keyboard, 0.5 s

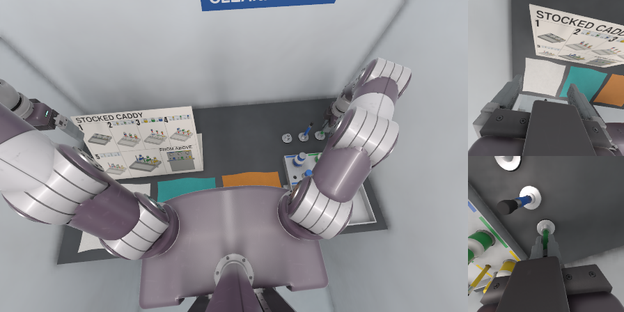R 414 779 483, 0 100 -1, 16 1 99, 11. L -500 513 287, 0 100 0, 100 0 10, 94. Base. Head -6 66. Camera 855, 0 91 41, 100 0 0

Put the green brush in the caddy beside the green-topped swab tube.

R> a1 r57 s1 x11
